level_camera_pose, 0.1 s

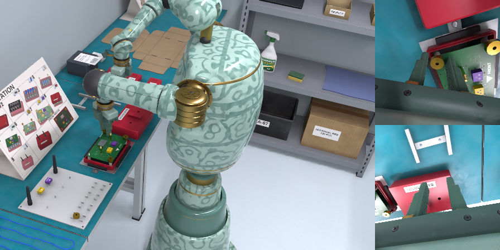R -183 1096 1646, 0 100 1, 31 -1 95, 32. L -222 1180 1448, 0 100 0, 68 0 -74, 32. Base. Camera 1226, 6 61 79, 100 -10 0
R454774662500600501531499595032 L445795612500600500568500426032 B500500500

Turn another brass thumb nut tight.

R454774661 L445795612500600500568500427011
